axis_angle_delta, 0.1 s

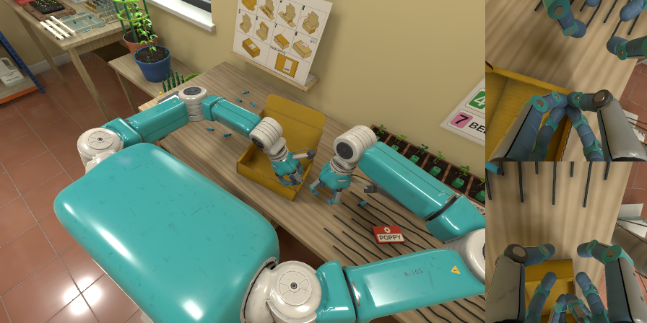R 392 -233 131, 0 0 -100, -68 73 0, 40, tips 0 -27 123, 26 0 123, 0 26 123, -26 0 123. L 395 -137 102, 20 -51 -84, -43 -81 39, 7, tips 0 10 121, 6 0 123, 0 -10 121, -8 0 121. Base. Camera -51 -229 733, 51 34 -79, 59 -81 3

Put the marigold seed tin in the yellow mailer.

right position: 0.0 0.0 -0.1; rotation: -0.56 0.83 -0.07 0.1; gripper: 4.0; thumb: 0.0 0.0 0.0; index: 0.0 0.0 0.0; middle: 0.0 0.1 0.0; ring: 0.0 0.0 0.0
left position: -0.2 3.7 1.1; rotation: 0.40 0.90 0.17 0.1; gripper: 0.0; thumb: 0.0 -0.5 -0.3; index: -0.8 0.0 -0.6; middle: 0.0 0.8 -0.5; ring: 0.6 0.0 -0.4
